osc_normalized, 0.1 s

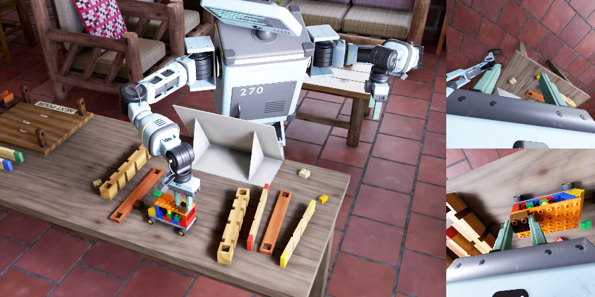R 538 -385 119, 1 -2 -100, -62 -79 1, 31. L 380 339 313, 1 -1 -100, 97 -26 1, 75. Base. Camera 1785 -447 1244, -80 13 -58, 18 98 -2

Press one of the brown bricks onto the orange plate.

[-0.005, -0.002, -0.021, 0.000, 0.005, 0.001, 1.00, 0.000, 0.000, 0.000, 0.000, 0.000, 0.000, -0.35, 0.000, 0.000, 0.000]
